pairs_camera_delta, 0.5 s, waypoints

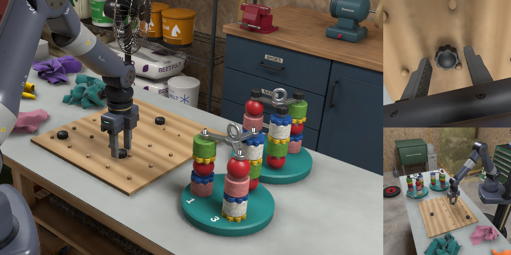R -196 60 1372, -4 89 45, 50 -38 78, 47. Base. Camera 719, 4 -89 -45

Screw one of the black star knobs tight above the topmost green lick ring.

position x=+0 y=+7 z=+3 rotation rx=+0.1 ry=+0.1 rz=+0.0 grip=-40 | base forward=+0 left=+0 turn_left=+0.0
